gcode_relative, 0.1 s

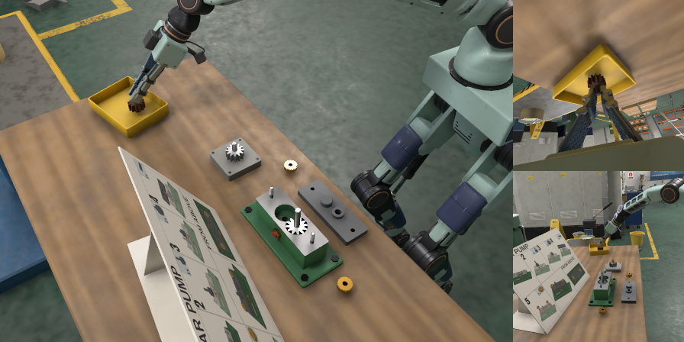R 772 -373 63, 61 -11 -78, 16 99 -1, 11. Camera 926 619 840, -29 -60 -75, -89 45 -1

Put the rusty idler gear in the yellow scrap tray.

G91 G1 X0.0 Y0.0 Z0.0 A0.0 B0.0 C0.0 S30.1
